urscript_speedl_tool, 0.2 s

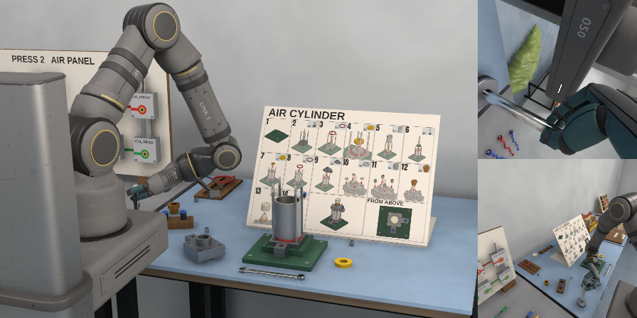R -233 485 1442, -73 43 53, -59 0 -81, 10, tips 13 27 104, 17 49 106, 4 49 105. Base. Camera 1414, -1 27 96, 100 2 0

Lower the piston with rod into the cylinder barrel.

speedl(in_tool([-0.137, -0.002, -0.071, 0.00, 0.00, 0.00]), a=5)
rq_move(255)
set_thumb([0.000, 0.000, 0.000])
set_index([0.000, 0.000, 0.000])
set_middle([0.000, 0.000, 0.000])
set_base([0.000, 0.000, 0.00])
